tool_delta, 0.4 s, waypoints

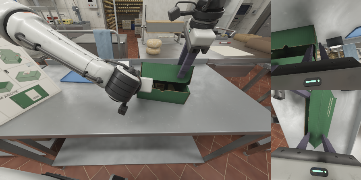R 194 192 348, 5 98 22, 20 -22 95, 53. L 19 266 366, 18 55 81, -98 0 22, 26. Base. Head 13 41. Camera 1171, 0 66 75, 100 0 0

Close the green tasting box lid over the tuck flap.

R500501503499500500499 L495523454500501500500 B500500500
